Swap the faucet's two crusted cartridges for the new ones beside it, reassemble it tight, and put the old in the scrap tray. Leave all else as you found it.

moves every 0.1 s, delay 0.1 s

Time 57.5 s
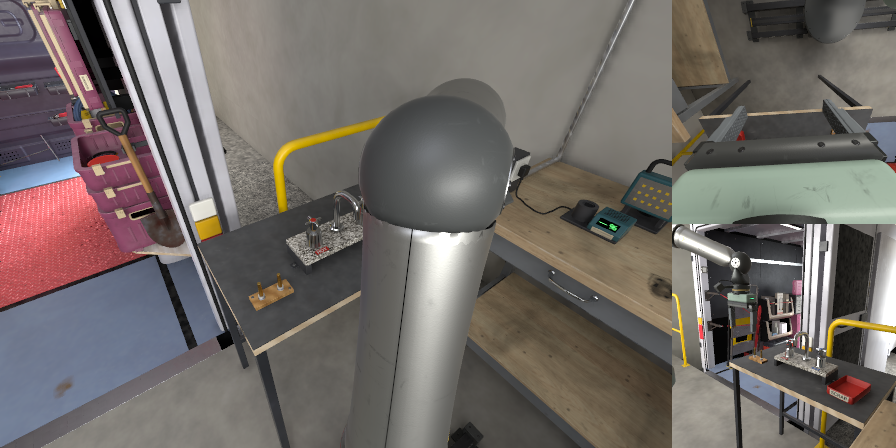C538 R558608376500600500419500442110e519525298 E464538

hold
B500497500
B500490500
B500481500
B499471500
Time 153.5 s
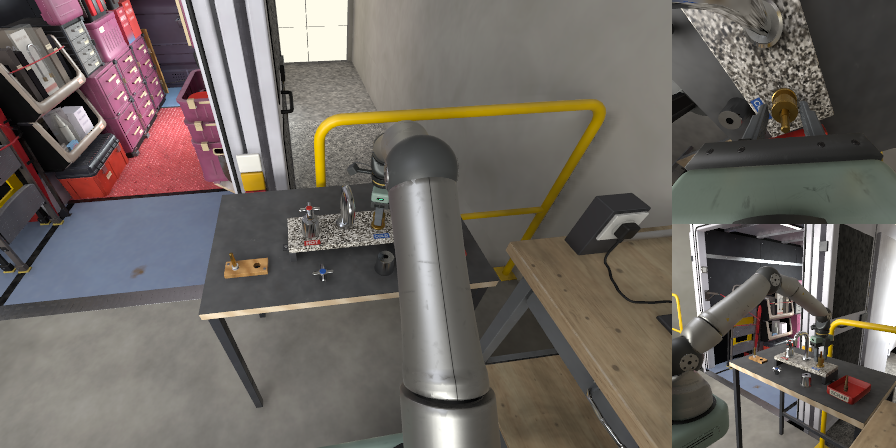C544 R535659423500600500523500597044e531561341 E492544

R500500500500445500500
R500500500500444500500
R500500500500444500500
R500500500500445500500e518503501
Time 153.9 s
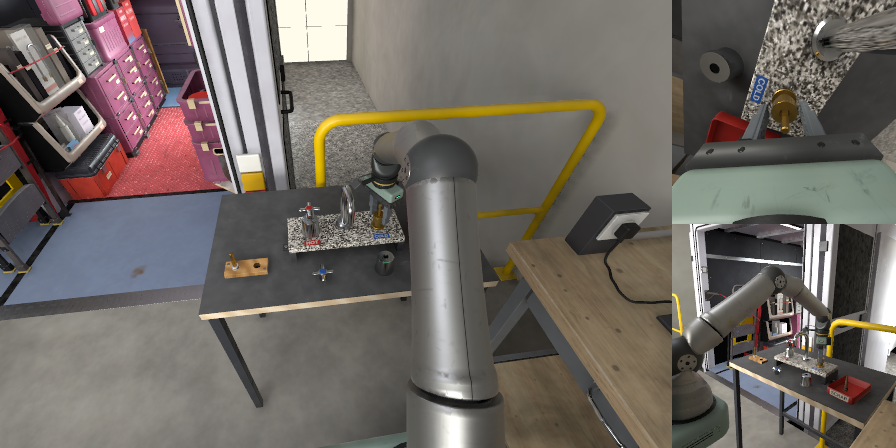C544 R535659423500600500433500574044e538561341 E492544

R499501500500445500500
R500501500500444500500
R500500500500444499500
R500500500500445499500
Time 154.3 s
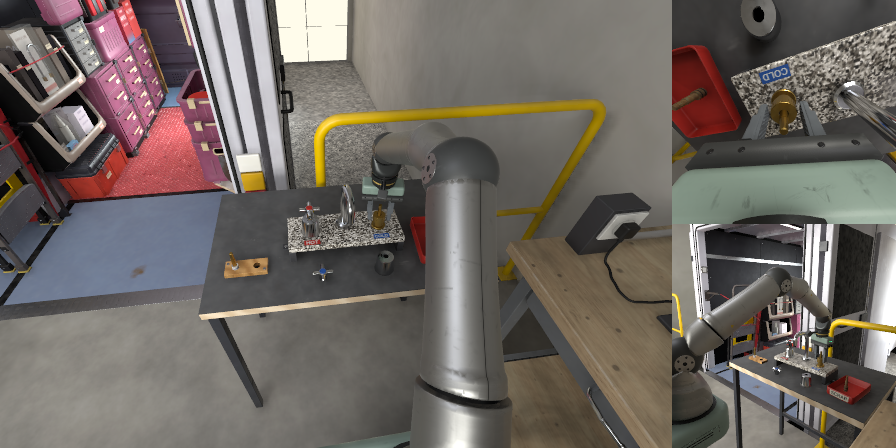C544 R535659423500600500400500498044e545562341 E492544

R500500500499445500500
R500500500499445500500
R500500500500444500500
R500501499500444500500e517507500
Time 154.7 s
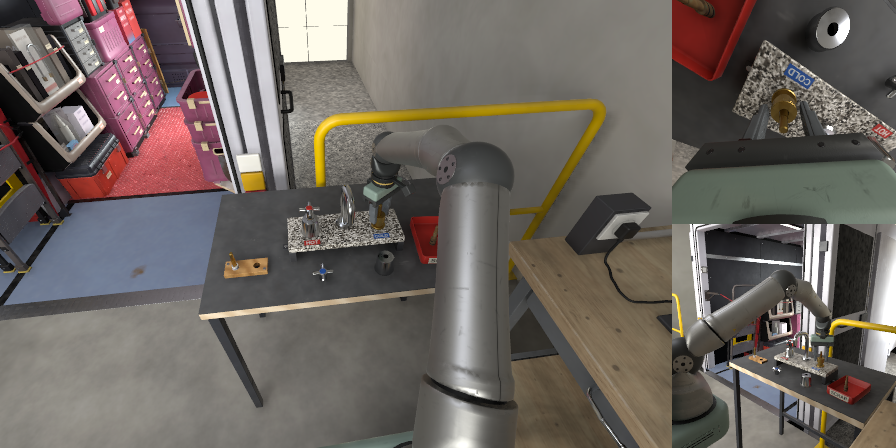C544 R535659423500600500436500423044e551564342 E492544

R500500500500445500500
R500500501500445500500
R499500500500444500500
R500500500500444500500
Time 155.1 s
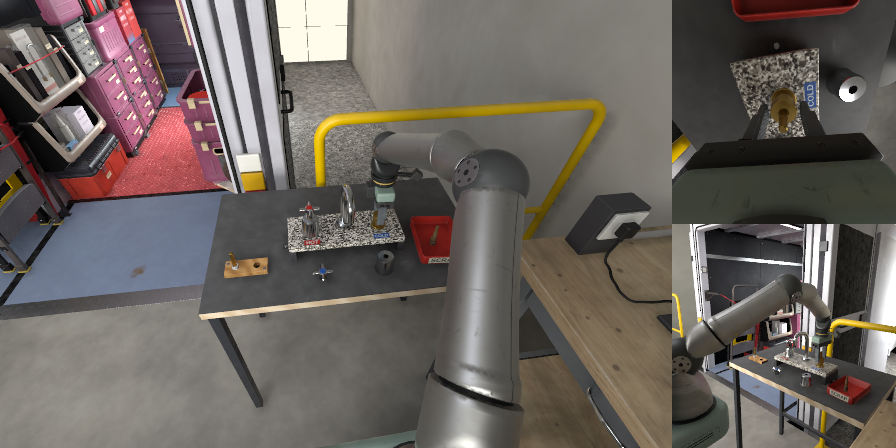C544 R535659423500600500517500401044e557567342 E492544

R500500500500445500500
R500501500500445500500
R500500500500444500500e515511501
R500500500500444500500
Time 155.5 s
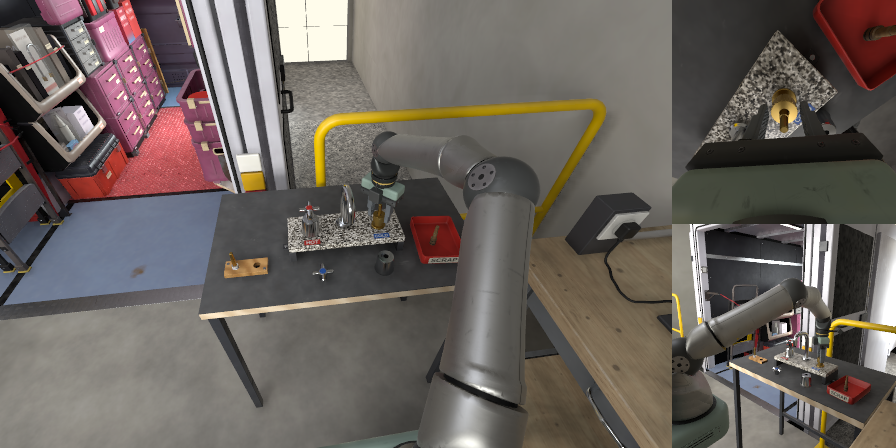C544 R535659423500600500585500448044e562571342 E492544

R500500500500445500500
R500500500500453500500
R500500500500468500500
R500501500500482500460
